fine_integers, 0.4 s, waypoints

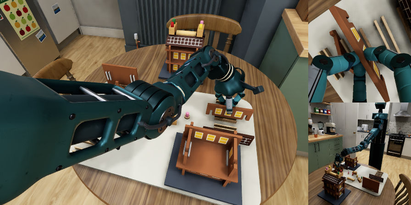R 564 -349 84, -2 -26 -97, -40 89 -23, 1, tips 0 -5 150, 13 8 152, -6 3 149. Base. Camera 100 -176 588, 66 15 -74, 17 -98 -5
56402,-34867,8398,6171,-29800,3822,144,0,-549,15049,1316,760,15226,-553,319,14930,0,0,0

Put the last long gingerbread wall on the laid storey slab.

47593,-31498,20184,5133,-29620,4061,3874,0,2234,12844,-2581,-1538,11540,2671,-1537,11721,7,2,-2
